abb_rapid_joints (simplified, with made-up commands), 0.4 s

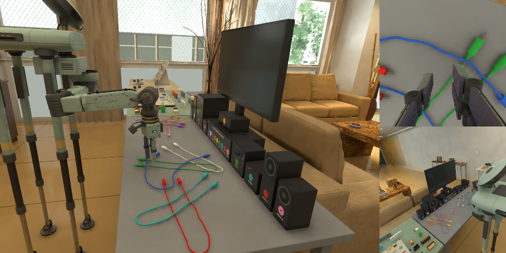R joints 100 91 -82 86 91 -96 -31, 542 -482 69, 3 0 -100, -28 96 -1, 26. Torso joints 594. Base. Camera 482 -1355 487, 23 92 -32, 97 -23 4
MoveAbsJ [100.2,91.1,-82.0,85.6,91.2,-96.3,-30.5], v10, fine, tool0;
g_MoveTo 26.0;
Set_torso [593.5];
Set_base [0.0,0.0,0.0];

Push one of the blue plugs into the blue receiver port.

MoveAbsJ [100.5,89.3,-81.0,95.6,92.8,-96.9,-49.4], v200, fine, tool0;
Set_torso [597.3];
